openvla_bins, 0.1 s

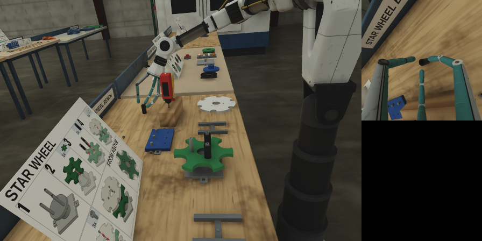R -181 -87 1215, -39 88 26, 86 25 45, 41, tips 0 -27 199, 23 14 199, -23 14 199. Base. Camera 515, -9 -89 -45

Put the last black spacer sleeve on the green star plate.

128 132 130 128 128 128 60 128 128 128 128 128 128 128 128 128 128 128 128
